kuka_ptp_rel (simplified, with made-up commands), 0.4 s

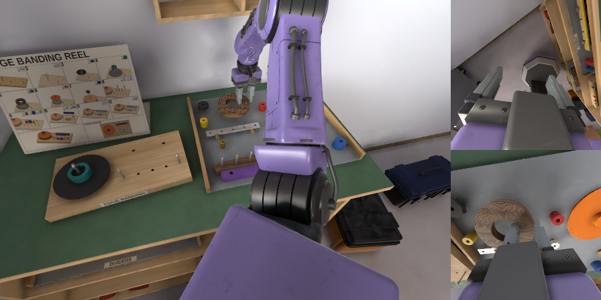R joints 154 43 -46 79 9 -62 7, 336 -696 871, 0 0 -100, -71 -71 0, 34. L joints 165 -13 -11 120 35 -58 -6, 428 277 950, 0 0 -100, 0 -100 0, 94. Torso joints 673. Base. Head -62 51. Camera 86 -68 1384, 30 -56 -78, -88 -47 0

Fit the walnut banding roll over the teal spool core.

R: PTP_REL {A1 0.67, A2 -11.33, A3 4.69, A4 11.64, A5 1.74, A6 3.23, A7 6.51}
R: GRIP(24.2)
L: PTP_REL {A1 0.07, A2 -0.01, A3 0.01, A4 0.06, A5 0.00, A6 0.01, A7 -0.01}
